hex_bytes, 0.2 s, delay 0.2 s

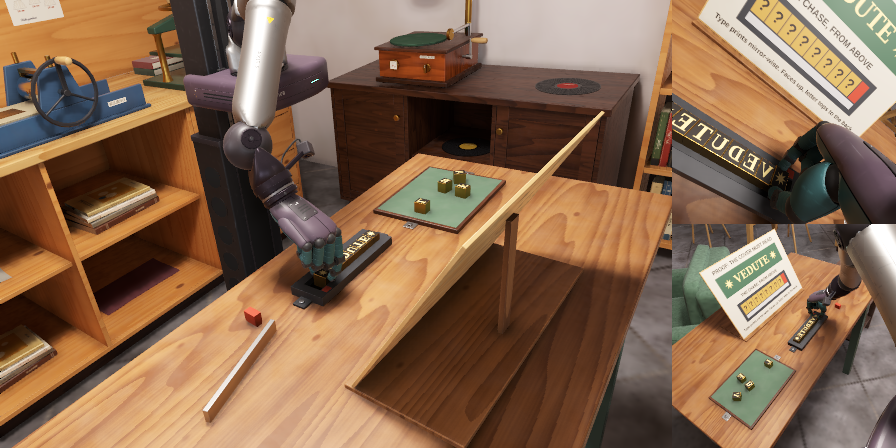R -66 493 737, 0 100 0, 79 1 -62, 10, tips 15 30 124, 16 65 125, 6 45 63, -10 43 56, -22 41 51. Base. Camera 528, -4 48 87, 100 9 0

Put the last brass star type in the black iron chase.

800800800800800800E6E7ED7568277F08A5827800800800800800800800800800800800800
